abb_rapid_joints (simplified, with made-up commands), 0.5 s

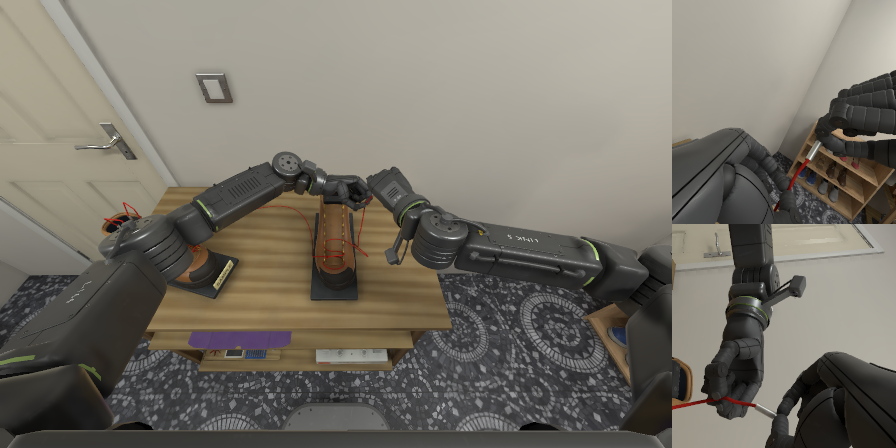R joints 64 52 -83 131 -10 -59 47, 538 -97 349, 80 -11 -59, 49 69 54, 0, tips 15 31 91, 16 43 92, 6 36 57, -8 35 50, -18 33 46. L joints 65 20 -73 66 133 -53 -4, 533 -73 296, -63 -65 -43, -72 69 0, 0, tips 15 -31 91, 16 -44 92, 6 -37 63, -8 -34 55, -18 -32 50. Torso joints 849. Base. Head 0 50. Camera 132 -1 714, 64 0 -77, 0 -100 0
T_ROB_R: MoveAbsJ [64.3,51.7,-82.7,130.7,-10.2,-59.0,46.9], v10, fine, tool0;
T_ROB_R: g_MoveTo 0.0;
T_ROB_R: Set_thumb [14.9,31.4,90.6];
T_ROB_R: Set_index [15.9,43.3,92.0];
T_ROB_R: Set_middle [5.8,36.4,56.7];
T_ROB_R: Set_ring [-8.3,35.0,50.4];
T_ROB_R: Set_little [-18.3,33.5,45.8];
T_ROB_L: MoveAbsJ [64.9,20.2,-73.2,65.7,132.5,-52.9,-4.0], v10, fine, tool0;
T_ROB_L: g_MoveTo 0.0;
T_ROB_L: Set_thumb [14.6,-31.5,91.0];
T_ROB_L: Set_index [15.7,-44.3,92.1];
T_ROB_L: Set_middle [5.6,-36.6,62.5];
T_ROB_L: Set_ring [-8.4,-33.8,55.3];
T_ROB_L: Set_little [-18.1,-32.5,49.8];
Set_torso [848.7];
Set_base [0.0,0.0,0.0];
Set_head [0.1,50.1];

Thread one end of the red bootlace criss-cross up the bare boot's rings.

T_ROB_R: g_MoveTo 0.4;
T_ROB_R: Set_thumb [15.1,34.7,88.5];
T_ROB_R: Set_index [16.8,39.4,90.0];
T_ROB_R: Set_middle [5.3,36.7,56.3];
T_ROB_R: Set_ring [-8.3,35.0,50.5];
T_ROB_R: Set_little [-18.1,33.5,45.8];
T_ROB_L: Set_thumb [14.7,-36.7,88.4];
T_ROB_L: Set_index [17.0,-38.2,89.5];
T_ROB_L: Set_middle [5.6,-36.6,60.6];
T_ROB_L: Set_ring [-8.4,-33.8,54.4];
T_ROB_L: Set_little [-17.3,-32.3,49.0];
Set_head [0.0,50.0];
